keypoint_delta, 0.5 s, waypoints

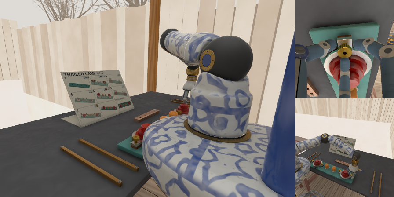R 259 258 937, -6 100 -8, 35 -6 -93, 32, tips 0 -24 146, 21 12 146, -20 12 146. Base. Camera 319, 1 23 97, 100 -3 0

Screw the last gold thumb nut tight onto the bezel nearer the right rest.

R498455497486502548520499459t500479501i518510501m470517499 B500500500
